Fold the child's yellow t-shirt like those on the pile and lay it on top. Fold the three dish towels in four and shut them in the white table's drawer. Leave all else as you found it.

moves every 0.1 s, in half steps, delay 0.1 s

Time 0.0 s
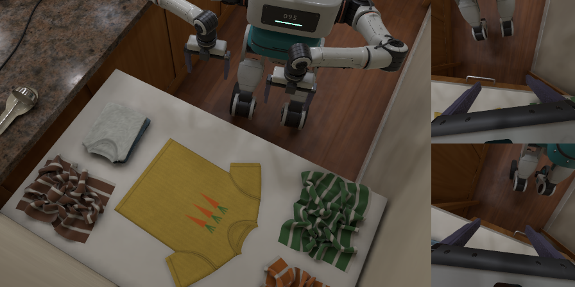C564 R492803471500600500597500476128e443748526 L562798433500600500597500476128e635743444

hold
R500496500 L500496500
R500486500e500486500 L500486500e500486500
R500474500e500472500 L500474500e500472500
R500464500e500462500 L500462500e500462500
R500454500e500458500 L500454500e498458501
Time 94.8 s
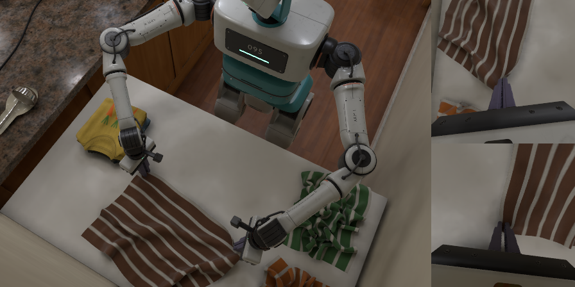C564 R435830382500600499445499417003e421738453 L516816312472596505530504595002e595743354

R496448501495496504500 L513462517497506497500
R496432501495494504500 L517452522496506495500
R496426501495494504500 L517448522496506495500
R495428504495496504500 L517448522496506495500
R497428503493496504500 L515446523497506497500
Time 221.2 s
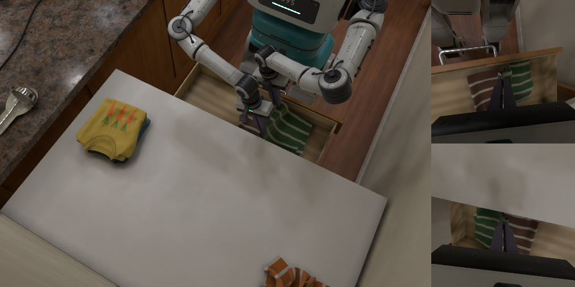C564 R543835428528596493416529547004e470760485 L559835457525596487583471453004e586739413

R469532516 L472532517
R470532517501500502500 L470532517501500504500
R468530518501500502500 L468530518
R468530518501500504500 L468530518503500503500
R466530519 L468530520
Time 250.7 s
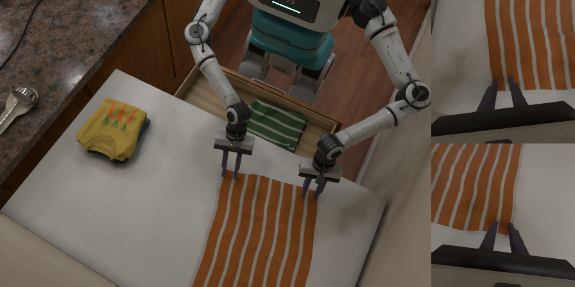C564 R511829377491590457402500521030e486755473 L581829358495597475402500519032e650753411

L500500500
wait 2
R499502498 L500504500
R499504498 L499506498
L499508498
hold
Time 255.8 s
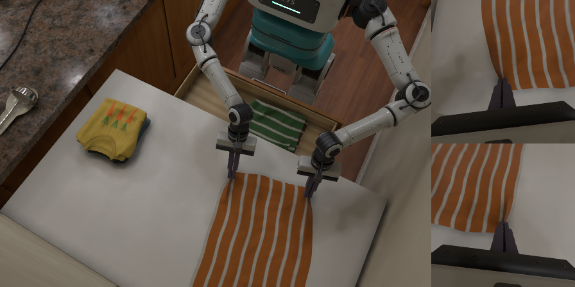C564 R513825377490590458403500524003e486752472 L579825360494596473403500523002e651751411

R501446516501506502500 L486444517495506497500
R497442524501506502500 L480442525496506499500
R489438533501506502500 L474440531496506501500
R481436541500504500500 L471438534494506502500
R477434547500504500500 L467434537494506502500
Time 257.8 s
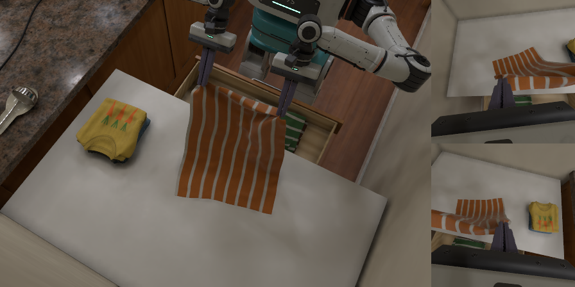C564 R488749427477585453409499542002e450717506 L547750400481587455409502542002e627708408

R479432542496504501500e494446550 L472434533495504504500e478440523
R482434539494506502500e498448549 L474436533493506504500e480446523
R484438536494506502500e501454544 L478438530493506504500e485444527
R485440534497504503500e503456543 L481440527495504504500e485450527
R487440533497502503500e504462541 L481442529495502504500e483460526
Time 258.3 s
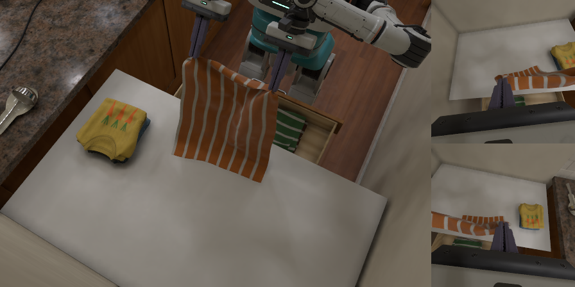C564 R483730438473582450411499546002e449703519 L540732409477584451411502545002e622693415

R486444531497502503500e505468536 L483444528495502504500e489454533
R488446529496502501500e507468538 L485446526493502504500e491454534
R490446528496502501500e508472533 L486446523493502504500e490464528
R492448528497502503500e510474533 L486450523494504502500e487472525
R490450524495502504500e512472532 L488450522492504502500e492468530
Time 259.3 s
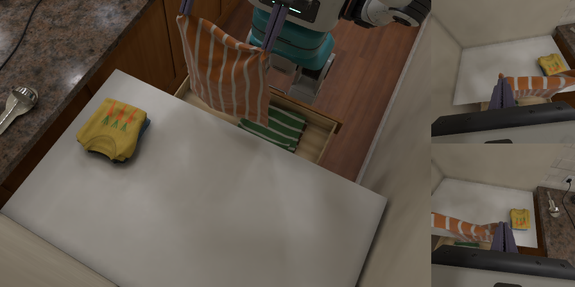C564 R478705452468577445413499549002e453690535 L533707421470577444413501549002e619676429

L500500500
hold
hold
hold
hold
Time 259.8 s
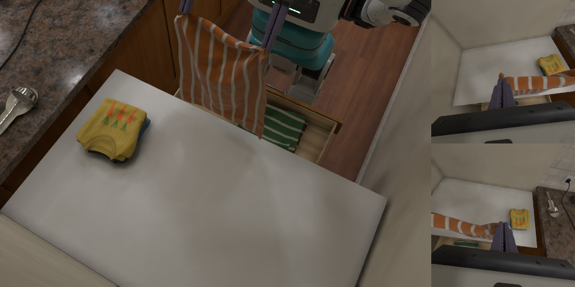C564 R478705452468577445413499549002e454690535 L533707421470577443413502548002e619676429

hold
hold
hold
hold
hold
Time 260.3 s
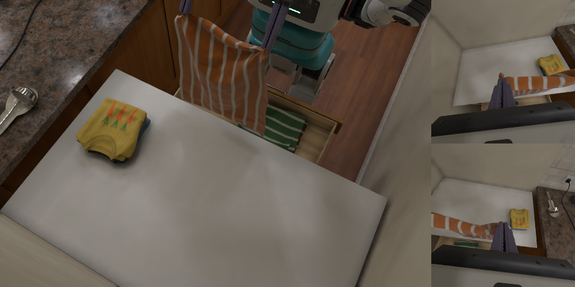C564 R478705452468577445413499549002e454690535 L533707421470577444413502548002e619676429

hold
hold
hold
hold
hold
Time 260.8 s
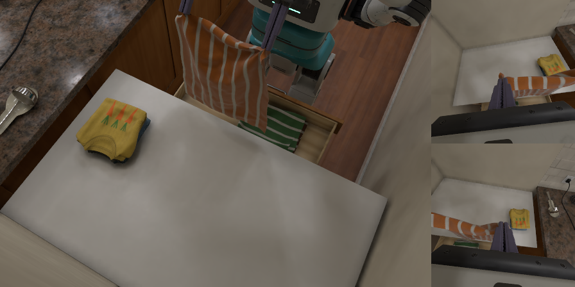C564 R478705452468577445413499549002e454690535 L533707421470577444413502548002e619676429

hold
hold
hold
hold
hold
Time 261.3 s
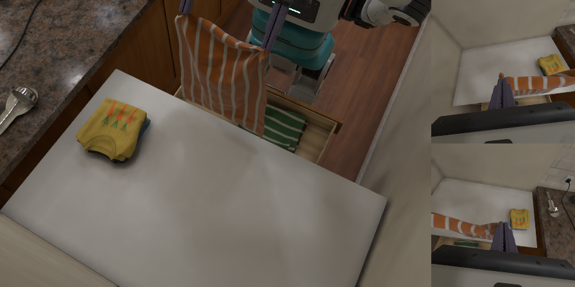C564 R478705452468577445413499549002e454690535 L533707421470577444413502548002e619676429

hold
hold
hold
hold
hold
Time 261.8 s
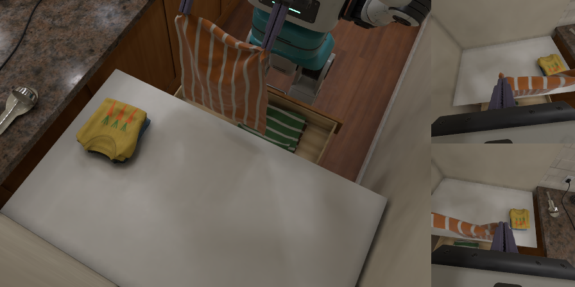C564 R478705452468577445413499549002e454690535 L533707421470577444413502548002e619676429

hold
hold
hold
R497506497 L499504496
R493514492 L497508490
R492524488499500498500 L495514485502500501500
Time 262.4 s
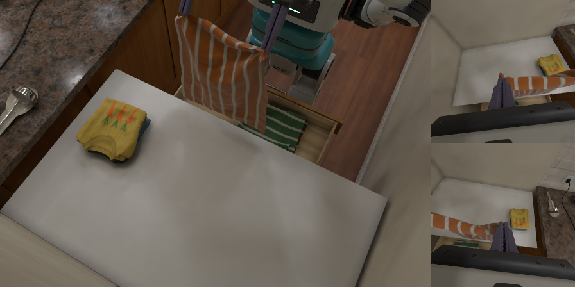C564 R477706451468577445413499549002e453691534 L533708420470577443413502548002e619677428

R490528486 L494520481
R488530483499500498500 L494524479502500501500
R488530483 L492526480
R488530481502500499500 L490528480502500499500
R490530480 L490530480
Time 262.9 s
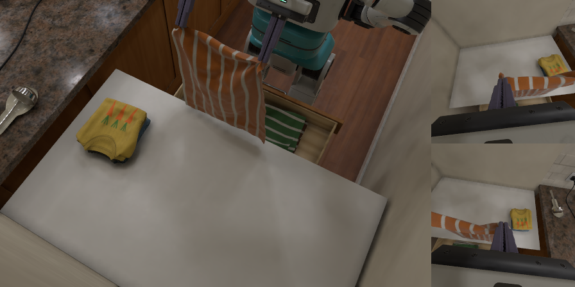C564 R474715446469578445413500549002e450696533 L531715414470578445412500548002e619681424

R489532478501500498500 L487532479502500499500
R487534477501500498500 L489536476
R486536473 L486536473502500499500
R483536470502500499500 L483536472504502499500
R482536468504500499500 L482536468503502497500
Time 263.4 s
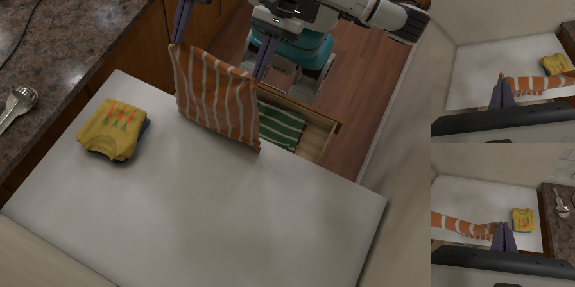C564 R470724439470579447413500549002e449700530 L527724407470580447413500549002e617686420

R481538466504500499500 L481538466503500497500
R481540464503500497500e497510484 L481540464
R478540463 L480540462502500499500
R478540461502500499500 L478540461504500499500
R477540459504500499500 L478542461504500499500
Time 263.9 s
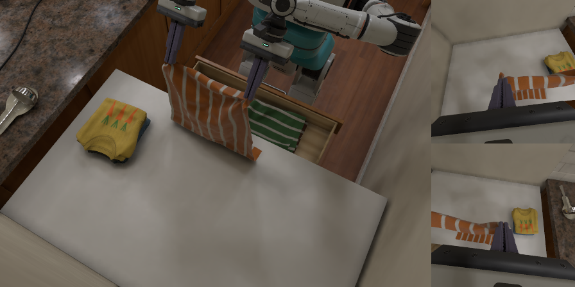C564 R464736429472582450413500549002e448703525 L521736397472582450413500548002e613692416

R479540458 L478542461502500499500
R480540462502500499500 L478540461502500499500
R478540463502500499500 L480538462502500499500
R478538463501500498500 L480540462502500499500
R481540464 L480540462
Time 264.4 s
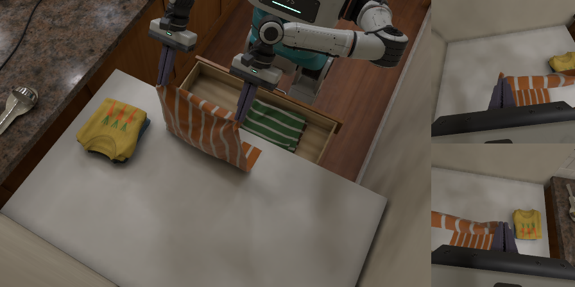C564 R458747418473584453413500549002e448708517 L515747386474584452412500548002e607699413

R481540464 L481538464500500500500
R481538464 L479538465e482518497
R480538462500500500500 L479540465
R478540463e507510475 L481540464
R481538464 L480538462500500500500
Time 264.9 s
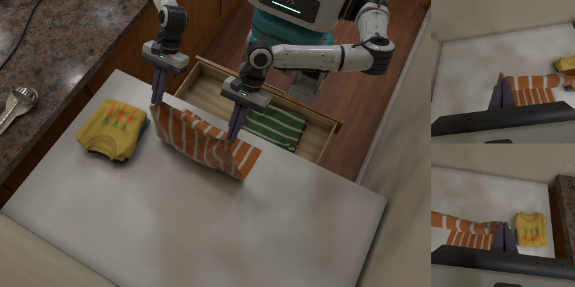C564 R453758407474584453413500549002e449713510 L509758376474584453412500548002e602705412

R481538464 L481538464
R479540465 L481540464
R479540465500500500500 L479540465
R481538464 L481540464500502500500
R481538464 L481538464
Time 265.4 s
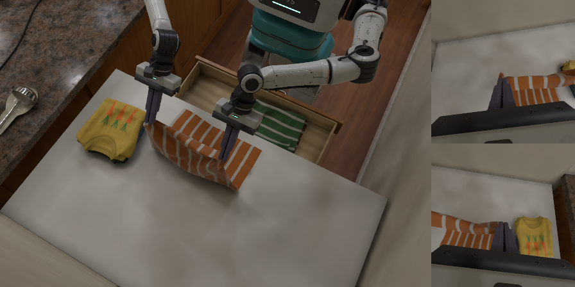C564 R447769397474585453413500549002e452718503 L504770366474585453413500549002e595713411

R481538464500500500500 L481536464501500502500
R485528471 L484528474
R491518484 L490518482500500500500
R496506493 L496508493
hold
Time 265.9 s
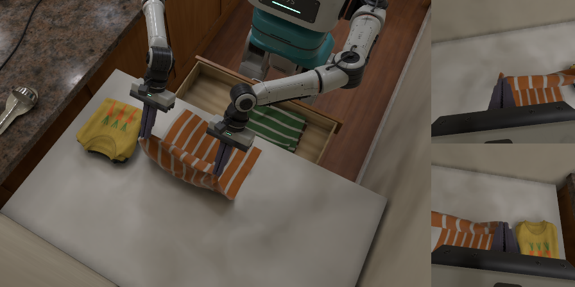C564 R443776391474585453413500549002e454722497 L500776359474585454413500549002e590718412

R500500500
hold
hold
hold
hold
R504512501502500499500 L506510500
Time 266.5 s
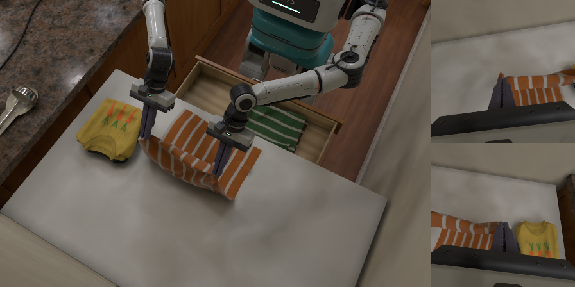C564 R443776391474585453413500549002e454722497 L500776359474585454413500549002e590718412

R509524503 L511522501502500499500
R515530508504500499500 L514530506504500499500
R518530518506500498500 L517530516503500497500
R523526528505500496500 L523526527503500497500
R526520538503502497500 L526520536504500499500
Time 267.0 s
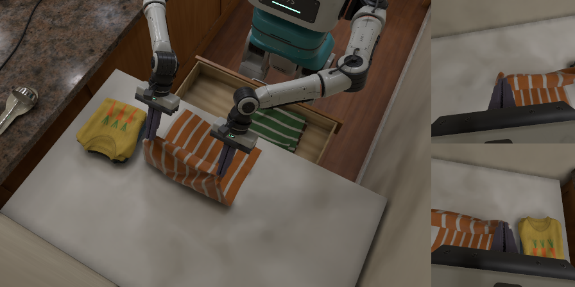C564 R448784395475587456413500549002e453724499 L505783363475586456413500549002e594720410

R526516544503500497500 L525516542506500498500
R526514544506500498500 L527516546505500496500
R525518542506500498500 L526520544505500496500
R524522539505500496500 L524522539505498496500
R522526537 L522524537505498496500
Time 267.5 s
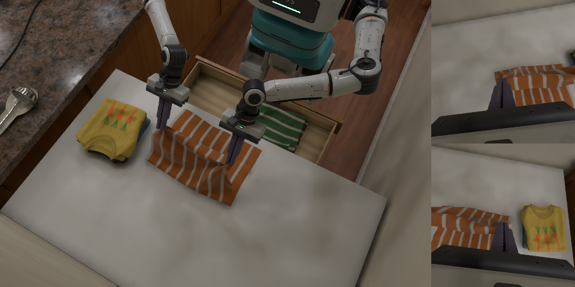C564 R455789406477588459413500549002e449725506 L512789375478588459412500548002e601720408

R521528535504498499500e491498519 L522526537505500496500
R521528533504498499500e493500517 L524528537507500496500e513502496
R521526533503500497500 L524530537508498498500e510500497
R519530534503500497500 L519530536506498498500
R518532532 L519532534505500496500
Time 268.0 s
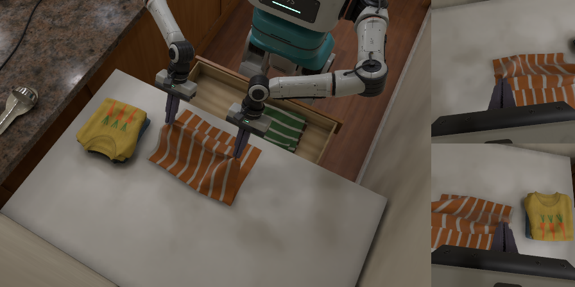C564 R461797416479590462412500548002e446726511 L518796385480591464412500547002e605720406

R517532530504500499500 L518534532507500496500
R517534530504498499500 L518534532507498496500
R517536528504498499500 L517534530505498496500
R515536529 L517534530505500496500
R514536527501500498500 L517536528506500498500
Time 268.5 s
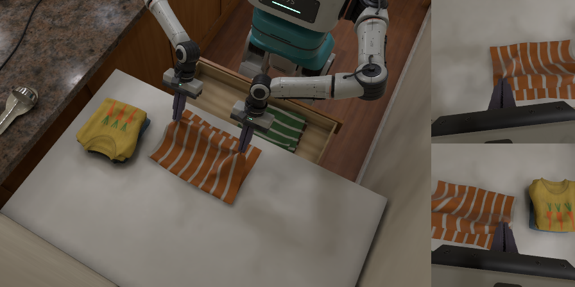C564 R466806424480591464412499547002e445730514 L523806394484593468412500547002e606724406

R514536527503500497500 L515538529506500498500
R514538527 L515538529505500496500
R514540525502498499500e497512505 L514540527505500496500
R515542523502498499500e499508502 L512540526506498498500
R513542523502500499500e501516504 L512542526506498498500
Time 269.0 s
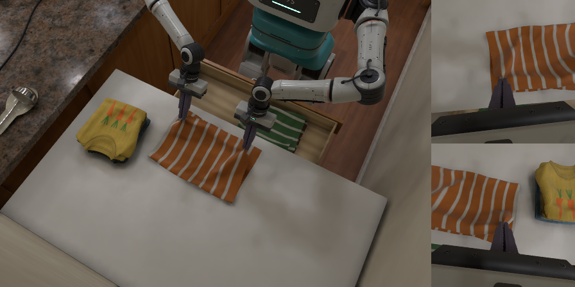C564 R470817432482592465411500546002e444734516 L527817401486595473411500546002e607729405

R513542523502500499500e499522504 L514542525505500496500
R511540522503500497500e499520504 L513540523505500496500
R509532516e501516502 L509534516
R505522509e500506500 L505522511502500499500
R503510503500498500500e500502500 L504510505
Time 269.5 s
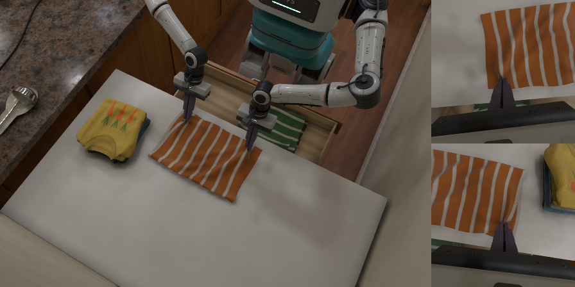C564 R472827436483593467411500546002e444738517 L530827406488596476411500546002e606734405

R501502502
hold
L500500500
hold
R501502502500502500500 L499500498
R504502505500504500500 L496502495500502500500
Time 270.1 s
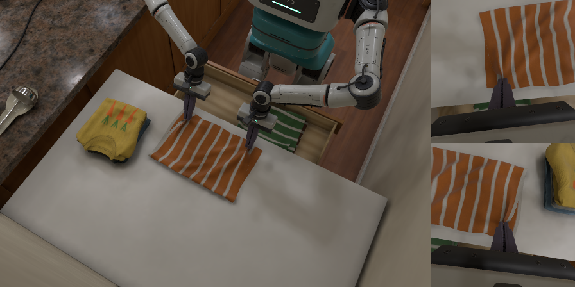C564 R472827437483593467411500546002e444739517 L530827406488596477411500546002e606734405

R504504507500504500500 L496504493502504499500
R504504507500504500500 L496504493502504499500
R502504508500504500500 L498504494500504500500
R502502506 L499502496
hold
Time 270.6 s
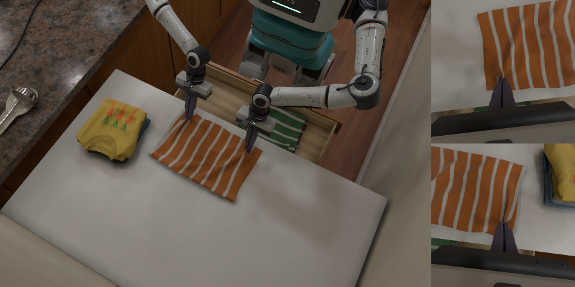C564 R473828439482593467413500549002e444739517 L529828405488597478413500549002e606735405

hold
hold
R500500500500500500534 L500500500500500500533
hold
hold
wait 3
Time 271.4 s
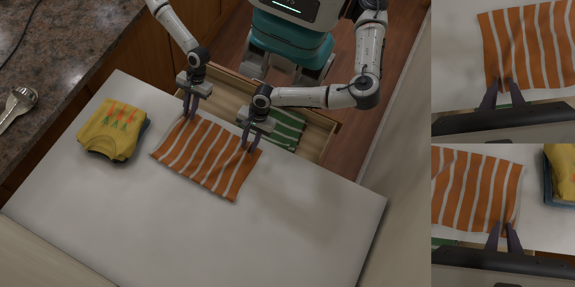C564 R473828439482593468413500549037e444739517 L529828405488597478413500548035e606735405

hold
hold
R500488500500500500526 L501488502500500500526
R502474501 L501474502
R502462501 L501462504502500499500
R502458501502500499500 L499458504
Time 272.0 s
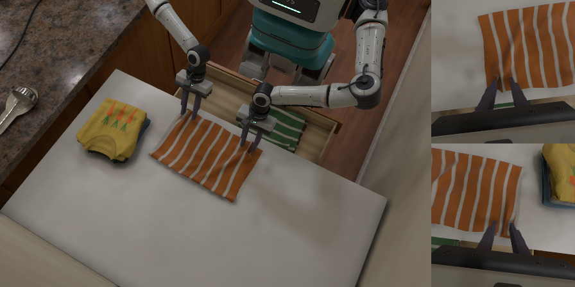C564 R474824439482593467413500549039e443737518 L529824405488597478413500548051e607732405

R501464498 L497466503502502499500
R499474490502500499500 L495476504501502498500
R490482467502500499500e506486477 L488484508501500498500
R484486446504500499500e512488463 L482488510502500499500
R479488425e520492450 L478492511502500499500
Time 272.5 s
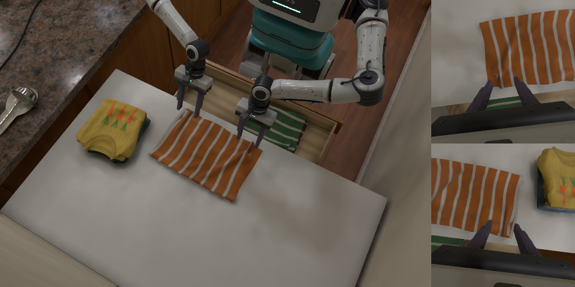C564 R472816434482593469413500549062e445733514 L527816407488597479413500549061e605729405

R477490411502500499500e526498440 L473494514502500499500
R477490404e533502438 L468494518502500499500
R480492406499500498500e537504435 L466496519502500499500e462498512
R489494416501500498500 L468496518502500499500e466494512
R497498428 L468498518502500499500
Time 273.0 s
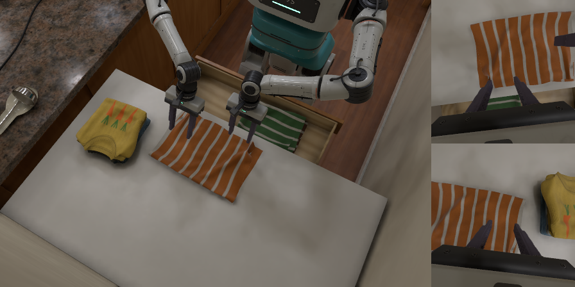C564 R467813409484595472413500549062e454734496 L519815411489598481413500549061e596728408

R508502437502500499500 L468500518
R516502441504500499500 L466504519502500499500
R525508444504500499500 L465508521
R531512445504500499500 L465508521
R538514445504500499500 L463510522500500500500
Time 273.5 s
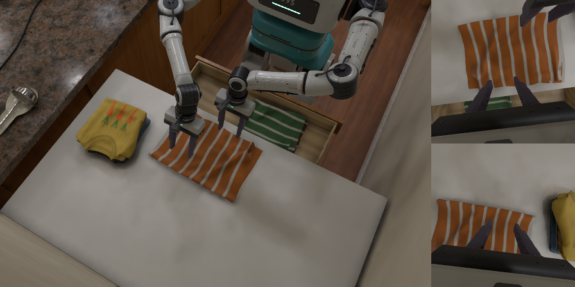C564 R471815392486596476413500549062e469738480 L510816417490598483413500549061e586731412

R541516450503500497500 L463512524
R535514462 L470512519
R525512478500500500500 L478508511500500500500
R511506488500500500500 L489504505
hold
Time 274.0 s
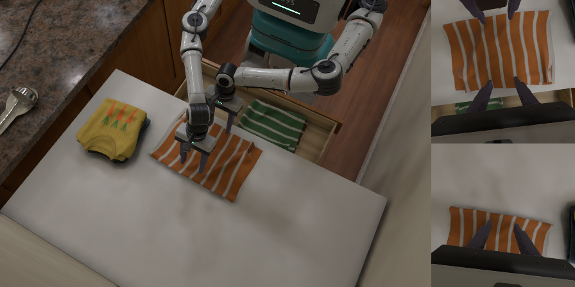C564 R480818382488597479413500549062e485742471 L502818422491598483413501549061e579733417

hold
hold
R498506501 L502506499
R498516499 L502516499
R498526499500502500500 L502524499502500499500
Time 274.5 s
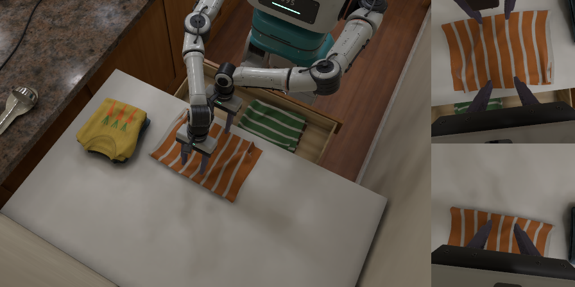C564 R479819382488597479413500549062e486743470 L502819422491598483413500549061e579734417

R499530498 L499528498
R499530498 L499530498
R500530500 L502530499501502502500
R499524498 L502524499
R499514498500502500500 L502516499
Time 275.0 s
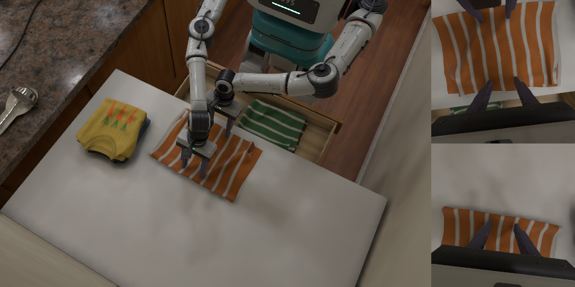C564 R479827382488597479413500550062e490748469 L502827421490598484413499550061e579739417

R500508500 L500508500
hold
R500500500
hold
hold
R500500500
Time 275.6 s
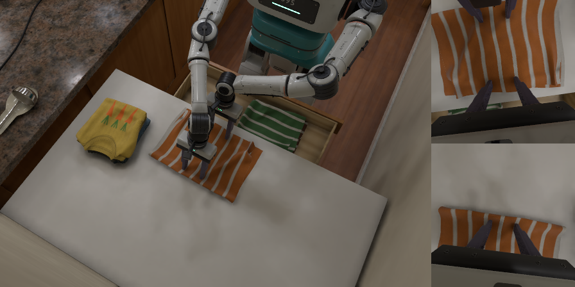C564 R479829382488597479414500550062e491748469 L502829421490598484413499550061e579739417

R499504498 L499504498
R499508498 L499506498
R499510498 L500506500
R499510498 L499506498
R499512498 L499508498
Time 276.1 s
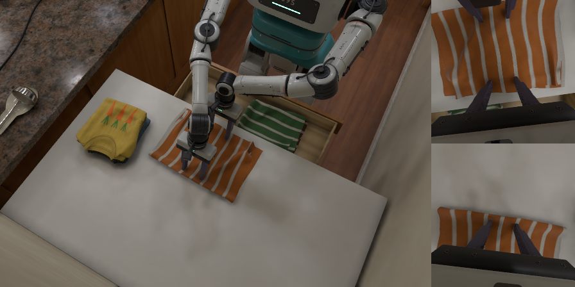C564 R479830381488597479414500550062e493749468 L502829421490598484413499550061e579740417

hold
L499508498502500499500
hold
hold
L499508498500500500500
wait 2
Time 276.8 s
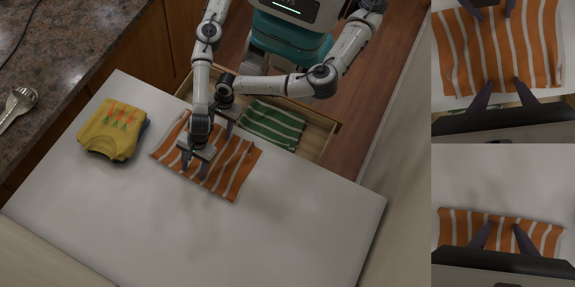C564 R479830381488597479414500550062e494749468 L502830421491598484413500550061e578740417

R498512501500500500497 L499508498500500500497
L499510498
hold
hold
R500512500502500499497 L499510498500500500497
hold
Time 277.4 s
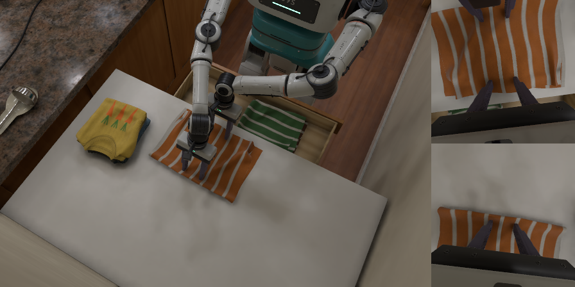C564 R479830381487597479414500550057e495749468 L502830421491598484413500549057e578740417

R500514500500500500497 L500510500500500500497
hold
R499512502500500500497 L500510500500502500497
hold
R499512502502500499497 L500512500502500499497
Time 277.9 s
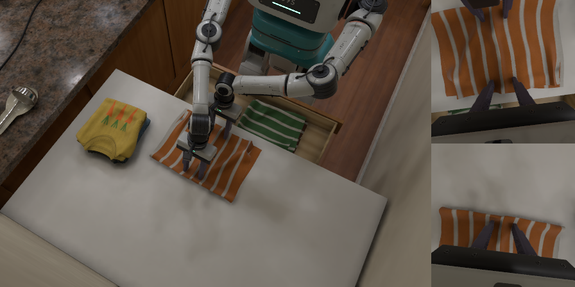C564 R479830381487597478414500550052e493749469 L502830421491598484413500550052e578740417

R499514502
R500514500502500499497 L500512500500500500497
hold
R501512502500500500497 L500512500500500500497
hold
